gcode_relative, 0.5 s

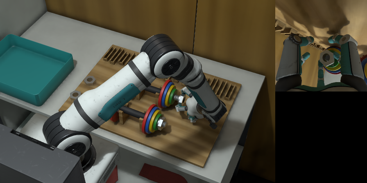R 614 -179 72, 55 54 -64, -35 84 41, 76, tips 0 -46 147, 43 -14 146, 28 36 147, -29 37 146, -43 -14 146. Base. Camera -482 -537 1354, 60 33 -73, 45 -89 -3

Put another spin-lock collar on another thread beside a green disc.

G91 G1 X-1.4 Y-6.1 Z-0.9 A0.1 B6.0 C0.4 S63.4
M100 (middle) -1.3 1.4 0.0
M100 (ring) 2.0 0.6 0.5
